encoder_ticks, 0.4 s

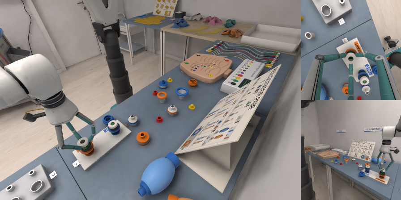R joints 84 80 -111 89 -91 63 69, 423 -501 87, 0 0 -100, -50 87 0, 33, tips 0 -23 199, 19 11 199, -20 12 199. Torso joints 475. Base. Camera 823 -538 540, -52 54 -67, 76 65 -6
3008,2962,782,3059,1013,2763,2835,33,0,-23,199,19,11,199,-20,12,199,475,0,0,2048

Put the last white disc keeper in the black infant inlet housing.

2993,2954,777,3051,1013,2744,2835,18,0,-12,196,4,2,194,-5,3,194,475,0,0,2048
